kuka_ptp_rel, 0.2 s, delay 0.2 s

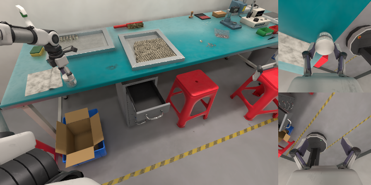R joints 132 0 61 0 -70 0, 680 -248 958, 0 0 -100, 0 -100 0, 96. L joints 144 58 79 -51 -60 -25, 488 642 815, 0 -1 -100, -25 -97 1, 56. Torso joints 516. Camera 126 35 1327, 61 29 -74, 43 -90 0

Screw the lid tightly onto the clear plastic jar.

R: PTP_REL {A1 -2.87, A2 -0.73, A3 0.06, A4 -4.70, A5 9.75, A6 1.39}
L: PTP_REL {A1 3.30, A2 -3.14, A3 2.44, A4 1.61, A5 -1.95, A6 11.24}
L: GRIP(46.5)
